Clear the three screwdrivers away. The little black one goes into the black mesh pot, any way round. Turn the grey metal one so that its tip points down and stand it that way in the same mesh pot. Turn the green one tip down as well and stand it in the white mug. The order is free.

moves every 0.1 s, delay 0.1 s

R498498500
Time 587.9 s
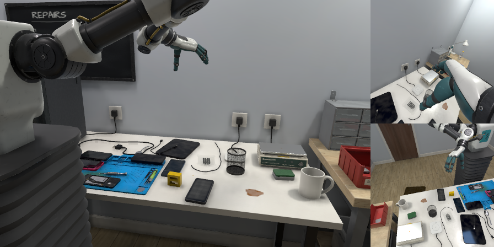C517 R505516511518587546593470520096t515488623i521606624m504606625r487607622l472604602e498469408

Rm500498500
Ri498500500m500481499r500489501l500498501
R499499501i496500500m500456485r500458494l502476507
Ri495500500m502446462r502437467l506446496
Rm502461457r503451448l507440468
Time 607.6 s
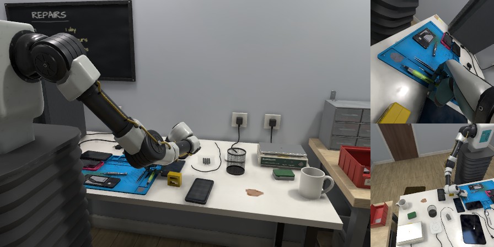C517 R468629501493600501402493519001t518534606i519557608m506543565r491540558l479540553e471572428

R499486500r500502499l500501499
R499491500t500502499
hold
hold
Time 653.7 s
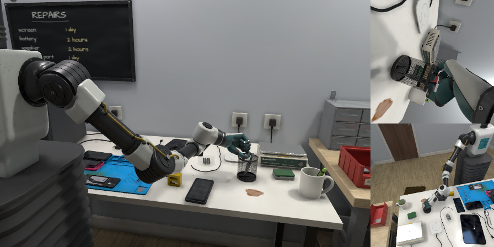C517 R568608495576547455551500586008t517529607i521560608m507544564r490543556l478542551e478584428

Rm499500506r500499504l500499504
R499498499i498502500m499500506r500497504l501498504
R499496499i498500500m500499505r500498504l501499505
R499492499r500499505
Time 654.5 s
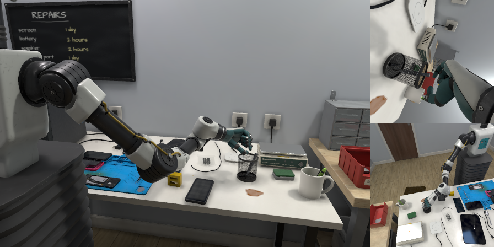C517 R567599494576547455551500586015t518526607i517567608m506544574r490540566l479539559e480582426

R472471487
R464474484
R464479484
R471484487
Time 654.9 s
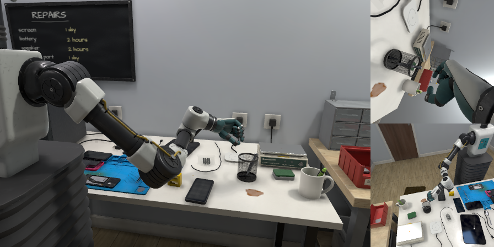C517 R554589489576547456551500586015t518526607i517567608m506544574r490540566l479539559e483581415

R482490492
R491494497
hold
hold
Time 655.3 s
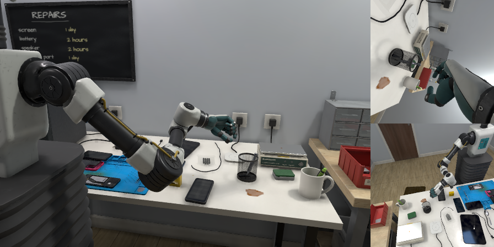C517 R550586487576547455551500586015t518526607i517567608m506544574r490540566l479539559e483581413

hold
hold
hold
hold
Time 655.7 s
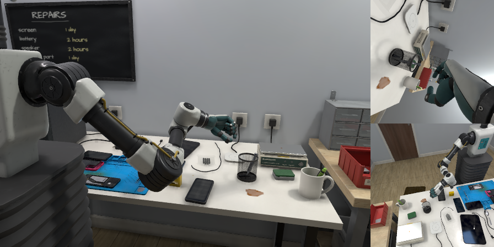C517 R550586487576547455551500586015t518526607i517567608m506544574r490540566l479539559e483581413

hold
hold
hold
hold
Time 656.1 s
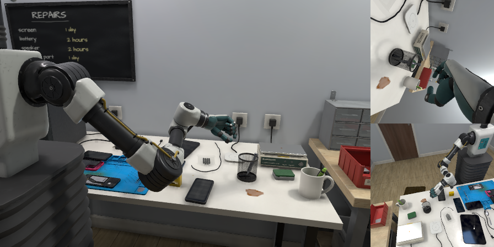C517 R550586487576547455551500586015t518526607i517567608m506544574r490540566l479539559e483581413

done
